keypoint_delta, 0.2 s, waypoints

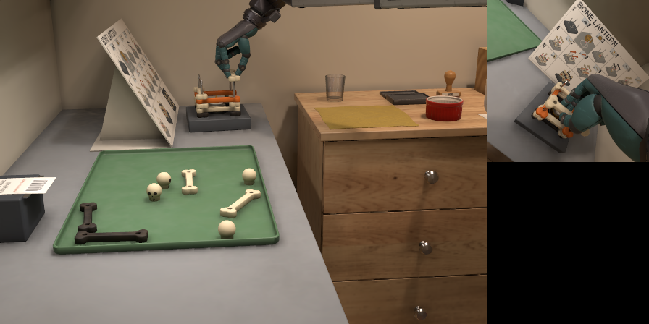R -34 293 1624, -1 100 0, -98 -1 -18, 9, tips 14 35 122, 23 60 122, 6 59 123, -8 29 64, -17 31 56. Base. Camera 431, -1 31 95, 100 2 0

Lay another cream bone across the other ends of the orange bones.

R500511500492500498510500501t500509497i500499499m500493497r500500499l501499502 B500500500
